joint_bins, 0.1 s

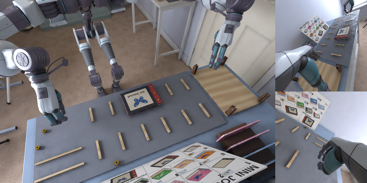R joints 115 65 -76 124 54 -83 69, 707 -287 885, -1 -1 -100, 98 -20 0, 10, tips 22 45 151, 33 75 153, 9 76 153. L joints 104 76 -55 93 103 -71 -29, 732 490 941, -1 0 -100, -72 69 0, 119, tips 22 14 152, 30 -130 154, 6 -130 154. Torso joints 289. Base. Camera 1129 -100 1449, -56 23 -80, 41 91 -3

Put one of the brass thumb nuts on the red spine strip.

126 135 130 126 129 132 123 53 128 128 128 128 128 128 128 128 128 128 128 128 128 128 128 128 255 128 128 128 128 128 128 128 128 128 128 128 128 128
